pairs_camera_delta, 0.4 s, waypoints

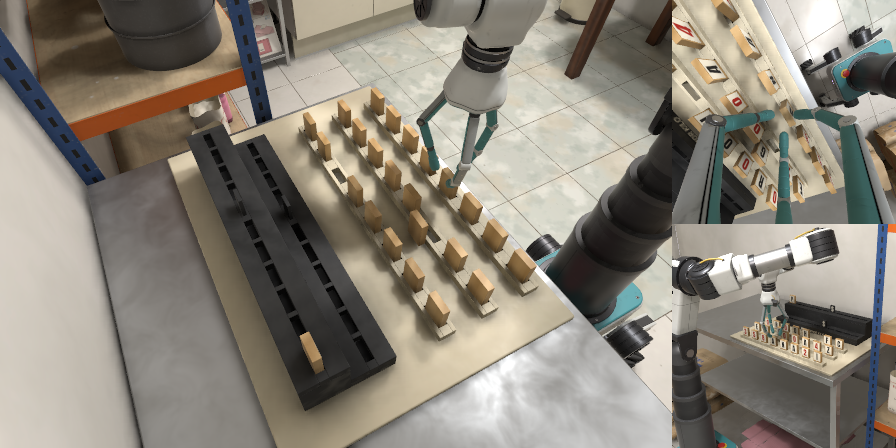R 188 -88 736, -2 61 79, 84 45 -32, 34, tips 0 -23 200, 20 12 199, -20 12 199. Base. Camera 1457, -5 -58 -81

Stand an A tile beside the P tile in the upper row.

position x=+1 y=+9 z=+14 grip=-12 thumb thumb_x=+0 thumb_y=+8 thumb_z=+0 index index_x=-6 index_y=-3 index_z=+0 middle middle_x=+4 middle_y=-3 middle_z=+0 | base forward=+0 left=+0 turn_left=+0.0
